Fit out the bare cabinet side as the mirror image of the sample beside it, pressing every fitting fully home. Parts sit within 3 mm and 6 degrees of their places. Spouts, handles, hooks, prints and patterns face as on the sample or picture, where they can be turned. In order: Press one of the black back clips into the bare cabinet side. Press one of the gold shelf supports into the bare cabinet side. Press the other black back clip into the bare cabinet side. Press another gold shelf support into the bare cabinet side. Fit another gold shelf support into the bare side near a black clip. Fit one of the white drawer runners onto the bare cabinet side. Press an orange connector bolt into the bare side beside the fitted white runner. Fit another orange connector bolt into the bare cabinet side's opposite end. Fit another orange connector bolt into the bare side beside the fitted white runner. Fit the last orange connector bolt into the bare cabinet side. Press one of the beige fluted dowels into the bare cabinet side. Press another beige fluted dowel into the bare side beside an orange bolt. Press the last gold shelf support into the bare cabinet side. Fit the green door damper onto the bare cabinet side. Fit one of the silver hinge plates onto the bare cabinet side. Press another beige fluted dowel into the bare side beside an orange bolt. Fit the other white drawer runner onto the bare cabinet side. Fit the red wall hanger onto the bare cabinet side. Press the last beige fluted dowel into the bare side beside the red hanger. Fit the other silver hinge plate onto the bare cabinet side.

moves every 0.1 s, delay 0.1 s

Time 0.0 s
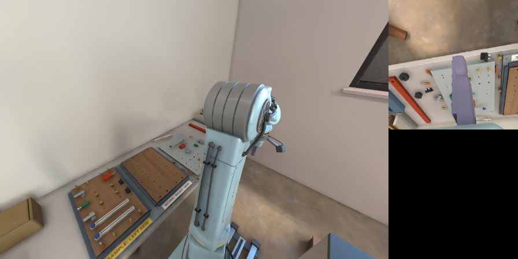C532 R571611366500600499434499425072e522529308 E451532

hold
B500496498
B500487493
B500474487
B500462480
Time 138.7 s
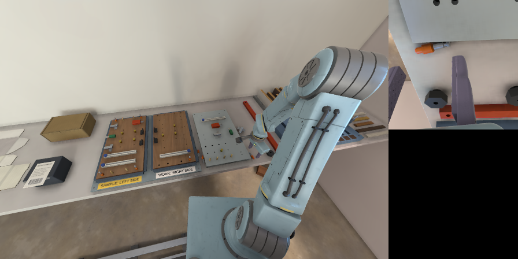C549 R580662350500600499463501593049e574538315 E502549

R503520499
R501516499
R501510498
R501504499
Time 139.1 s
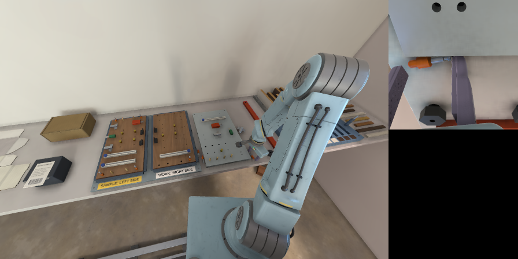C549 R581670349500600499461501592049e575542320 E502549

hold
hold
R499500500500500500460
R500500500500500500460
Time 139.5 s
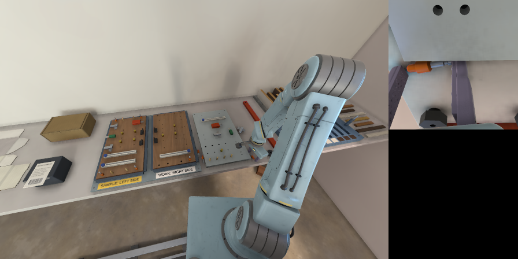C549 R582670349500600499461501592046e575543320 E502549

R500500500500500500460
R500500500500500500490
R500500500500499500490
R500500500500499500490
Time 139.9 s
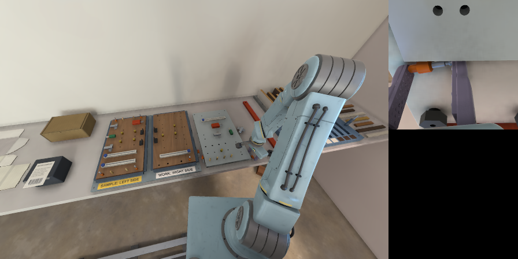C549 R582670349500600499460501592042e575543320 E502549

hold
hold
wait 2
R500494500500499500500
R498487501500496500500
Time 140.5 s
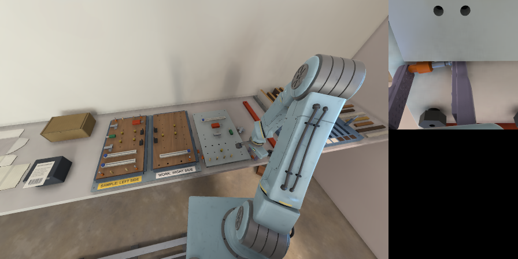C549 R582670349500600499459501591042e575542319 E502549

R493481503500490500500
R486479506500483500500
R476482511500476500500
R465487516500471501500
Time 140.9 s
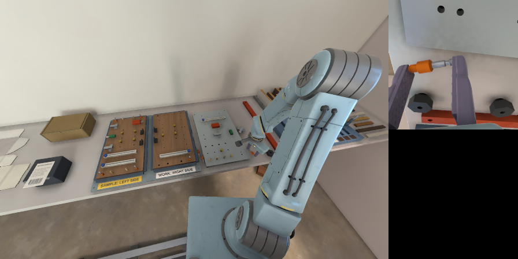C549 R574661353500600499434501575042e572537314 E502549

R460494519500469501500
R459499519500469500500
R465506517500473500500e492509515
R473509513500478500500
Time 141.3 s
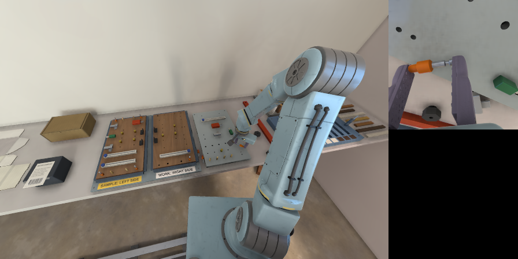C549 R559660359500600499410501544042e567539318 E502549

R484509508500487500500
R493506503501495500500
R498504500
hold
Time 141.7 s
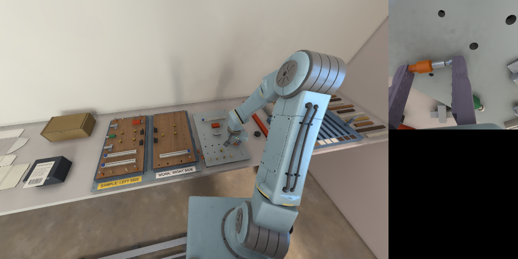C549 R554663361500600500406500533042e566541321 E502549

R500500500500500500500
hold
R501500500
R501503500
R501506501
R500506501
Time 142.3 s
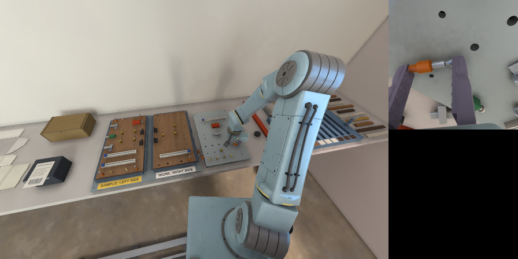C549 R555665362500600500406500533042e566542322 E502549

R500505500
R500504499
R500503500500500500510
R500501500500500500507
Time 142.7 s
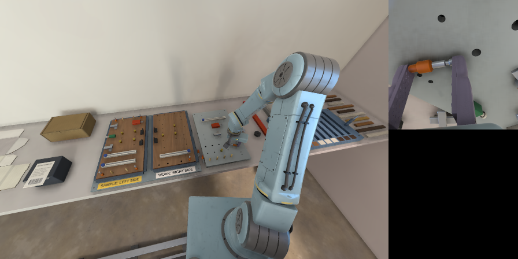C549 R555666362500600500406500533042e565543324 E502549

hold
hold
hold
hold
R499495501500502500500
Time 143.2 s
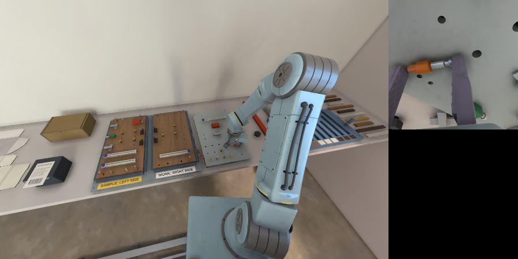C549 R555667362500600500406500533049e565543324 E502549

R499489501499507499500
R499487500499518496500
R500487500499529494471
R501487500500536492500
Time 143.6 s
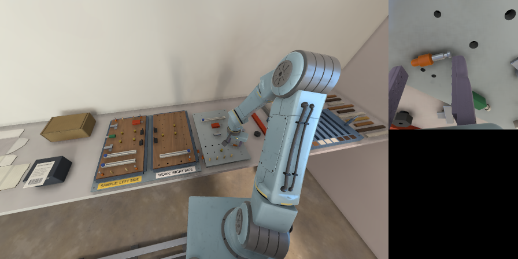C549 R554661362505600498417505556049e560540321 E502549

R502487500501539491500
R500488501502540491500
R500490502503541490500e473499498
R500493503504541489500
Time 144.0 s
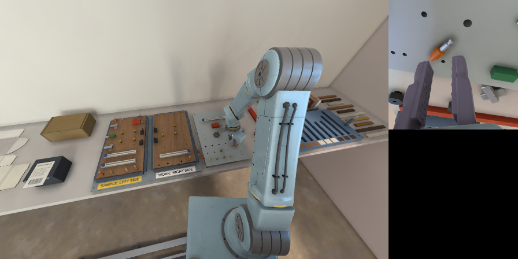C549 R555656362517598494465512593020e547538319 E502549

R499496503505540489500
R499500503506536490500
R500503503506531491500
R500505501505522493500
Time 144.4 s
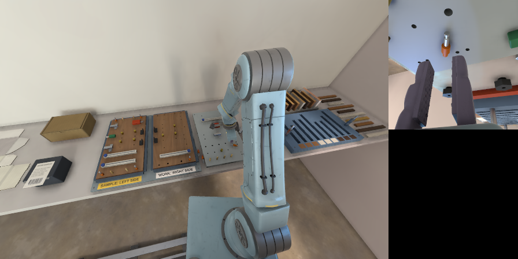C549 R555655363527596490515506599020e535541320 E502549

R499504500503513496500
R500502500501506498500
hold
R500500500500500500500
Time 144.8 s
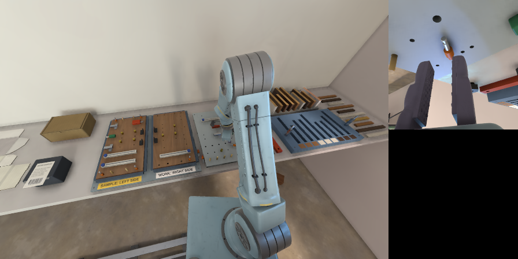C549 R555657364531594488532501595020e531542321 E502549

hold
R501502500500500500492
R503507497500501499500
R506513494
R506517494500501499500
